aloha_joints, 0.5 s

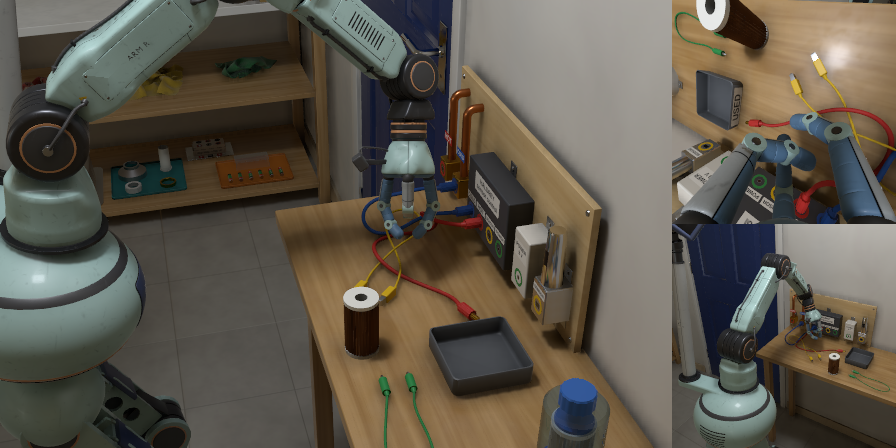R joints 7 39 88 151 -58 128, 497 -168 111, -18 -41 -89, 39 80 -45, 24, tips 0 26 111, 15 8 147, -15 8 146. Torso joints 277. Base. Camera -37 -1307 920, 28 80 -53, 93 -35 -3
[0.116, 0.682, 1.533, 2.627, -1.004, 2.228, 0.17, 0.000, 0.026, 0.111, 0.015, 0.008, 0.147, -0.015, 0.008, 0.146, 0.277, 0.000, 0.000, 0.000]

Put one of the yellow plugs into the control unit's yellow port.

[0.100, 0.931, 1.269, 2.634, -1.330, 2.540, 0.17, 0.000, 0.025, 0.110, 0.015, 0.008, 0.147, -0.015, 0.009, 0.146, 0.277, 0.000, 0.000, 0.000]
